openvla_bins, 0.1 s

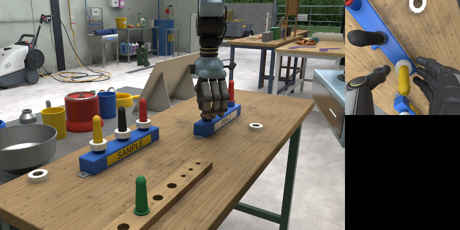R 118 -25 1141, 0 95 32, 32 30 -90, 67, tips 0 -43 176, 30 43 178, 0 47 178, -30 41 178. Base. Camera 425, 0 -95 -31

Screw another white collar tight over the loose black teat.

128 115 124 128 121 126 108 128 128 128 128 128 128 128 127 128 128 128 128 128 128 128
